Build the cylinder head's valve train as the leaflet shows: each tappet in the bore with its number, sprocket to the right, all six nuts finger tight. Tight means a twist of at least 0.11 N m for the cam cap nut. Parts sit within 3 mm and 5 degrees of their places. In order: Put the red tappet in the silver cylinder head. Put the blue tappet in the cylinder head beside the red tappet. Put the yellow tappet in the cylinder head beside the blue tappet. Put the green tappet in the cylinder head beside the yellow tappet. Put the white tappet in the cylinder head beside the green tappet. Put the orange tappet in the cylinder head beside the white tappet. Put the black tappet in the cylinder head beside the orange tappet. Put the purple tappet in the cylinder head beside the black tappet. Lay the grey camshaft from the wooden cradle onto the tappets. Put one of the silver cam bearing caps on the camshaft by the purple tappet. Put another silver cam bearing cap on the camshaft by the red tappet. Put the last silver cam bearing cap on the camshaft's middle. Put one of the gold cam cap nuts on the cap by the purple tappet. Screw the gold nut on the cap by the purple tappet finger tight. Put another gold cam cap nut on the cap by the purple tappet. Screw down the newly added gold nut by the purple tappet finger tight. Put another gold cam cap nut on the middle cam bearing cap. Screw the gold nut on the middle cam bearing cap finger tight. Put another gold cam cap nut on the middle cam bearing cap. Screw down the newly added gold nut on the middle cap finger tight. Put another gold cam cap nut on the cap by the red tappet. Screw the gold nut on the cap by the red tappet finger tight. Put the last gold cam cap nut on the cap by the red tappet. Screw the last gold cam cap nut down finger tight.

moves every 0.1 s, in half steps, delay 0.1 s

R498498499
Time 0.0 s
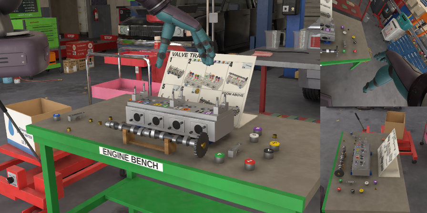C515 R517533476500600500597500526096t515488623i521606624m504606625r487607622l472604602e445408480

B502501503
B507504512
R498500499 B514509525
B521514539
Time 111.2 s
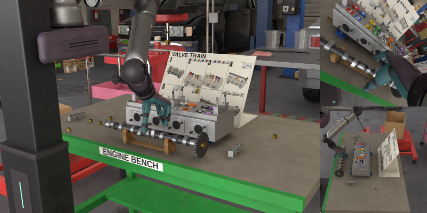C515 R496600558500600500558500581096t515488623i523605624m506602626r490540566l479539560e491498603

R500510500t500511501i500488501m500488500
R499524502t500516501i500487501m500488500
R499538502t500515501i500487500m500488500e496530498
R497544501t500513500i500489500m500488500
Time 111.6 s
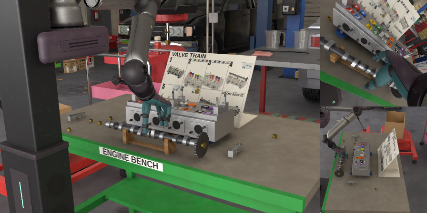C515 R496602558500600500558500581083t515497624i523595626m506595625r490540566l479539560e491499603

R498540499t500514500i500488500m500488500
R498530499t500512500i500488500m500488500
R500518500t500504500i500499500m500499500
Rt501514499i500494500m500494499r500500498l500500498
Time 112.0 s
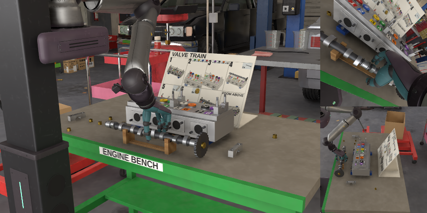C515 R496608558500600500558500581052t515514624i523581625m506582625r490540566l479539560e491504602

R499502497t500502500i500497500m500497500r500500501l500501500
R499500497t501514498i500490499m500490498r500500498l500501498
Rt499497500i500499500m500500501r500500501l500500501
Rt499496500m500500501
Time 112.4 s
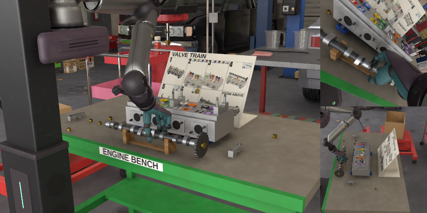C515 R496610558500600500558500581039t516521624i523576625m506576625r490540565l479540559e491505602

Rt499502501i500494500m500495501
Rt500510501i500488500m500488500
Rt500511500i500488500m500487500
R498502499t500503500i500499500m500497500
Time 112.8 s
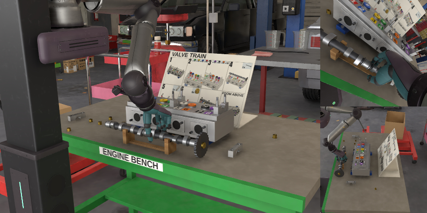C515 R496610558500600500558500581031t515525625i524570626m506570626r490540566l479539559e491505602

Rt501504498i499497498m500500498r500500499l500500499
R497500496t502515494i499492497m500496496r500500497l501500497
Rt503526489i498485495m500489494
R499498497r500500497
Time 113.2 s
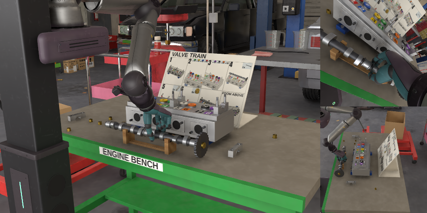C515 R496610558500600500558500581020t516532623i523569625m506566624r490540565l479539558e491505602

Rt502524490i498482495m499487495r500500497l501500498
R498492499t502523491l501500498
R498488499i498482495m499487496r500500497l500500498
R499482497t502524490r500500497l500500498
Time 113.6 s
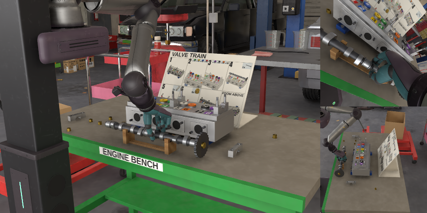C515 R496610558500600500558500581016t516534622i524568625m506564624r490540561l479539555e491505602

R499474497m500487495l500500498
R501466498
R500462500t503526489r500501498l500501498
R498466499
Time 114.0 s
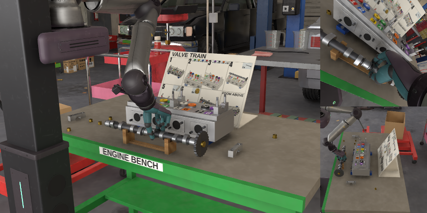C515 R496608558500600500558500581017t516533623i524567625m507563625r490540558l479539553e491504602

R498462499
Rr499501499l500501499
hold
hold
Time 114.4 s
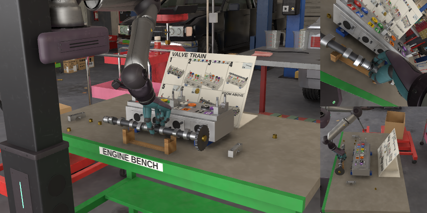C515 R496604558500600500558500581017t515533623i524567625m507564625r490541557l479540551e491501603

Rr500502499l500501500
hold
hold
hold
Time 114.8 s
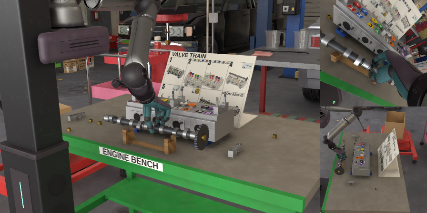C515 R496604558500600500558500581017t515533623i524567625m507564625r490542556l478542551e491500603

hold
hold
hold
R500480500
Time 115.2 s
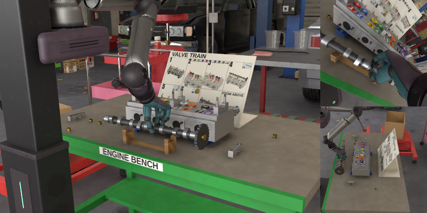C515 R496604558500600500558500581017t515533623i524567625m507563625r490543556l478542551e491500603

R500466500
R501448503
R502434505e487446518
R507420512e479428525
